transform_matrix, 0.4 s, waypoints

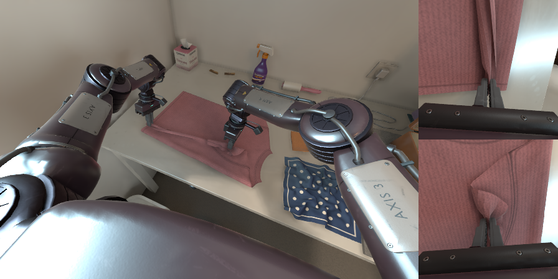R 526 70 32, -17 3 -98, -97 16 17, 5. L 518 487 31, -29 5 -96, -94 16 29, 3. Base. Head 20 54. Camera 126 28 628, 54 20 -82, 34 -94 0
right matrix: -0.166 -0.971 -0.172 0.526 -0.986 0.163 0.030 0.070 -0.001 0.175 -0.985 0.032; gripper: 0.005
left matrix: -0.163 -0.944 -0.287 0.518 -0.987 0.156 0.047 0.487 0.000 0.291 -0.957 0.031; gripper: 0.003
base: 0.000 0.000 0.000
head: 0.350 0.947

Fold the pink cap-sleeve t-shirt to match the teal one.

right matrix: -0.166 -0.971 -0.173 0.526 -0.986 0.163 0.030 0.070 -0.001 0.176 -0.984 0.032; gripper: 0.030
left matrix: -0.163 -0.944 -0.288 0.517 -0.987 0.155 0.048 0.487 -0.001 0.293 -0.956 0.031; gripper: 0.030
